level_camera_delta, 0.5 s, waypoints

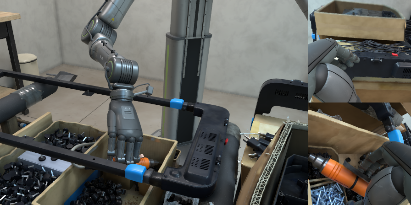R -72 485 593, -25 96 -9, 41 2 -91, 54, tips 18 20 148, 25 91 149, 5 92 149, -15 93 145, -33 93 130. L 685 288 748, -65 76 -1, 10 10 99, 114, tips 18 13 147, 25 -124 148, 5 -124 149, -15 -125 145, -33 -123 122. Camera 596, 2 46 89, 100 -4 0

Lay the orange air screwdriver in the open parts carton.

R500470505501500499520t500490500i500510500m500513500r500511500l501508500 L499500500
